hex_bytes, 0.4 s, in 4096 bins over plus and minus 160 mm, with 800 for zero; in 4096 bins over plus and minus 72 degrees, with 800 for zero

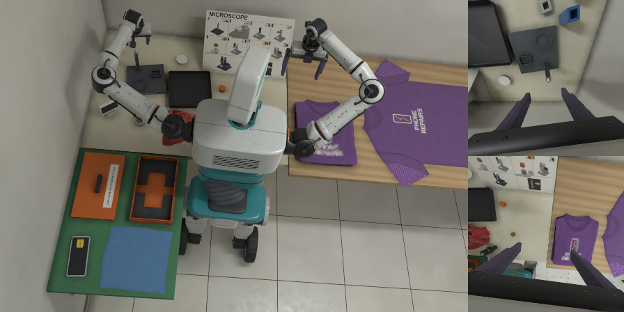R 420 1427 1162, 0 100 0, 100 0 -8, 128. L -275 1581 1410, -5 93 37, -99 0 -15, 80. Base. Camera 1789, 9 88 47, 99 -10 0

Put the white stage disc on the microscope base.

8008008008008008000007E4467A1D80589081A60F800800800
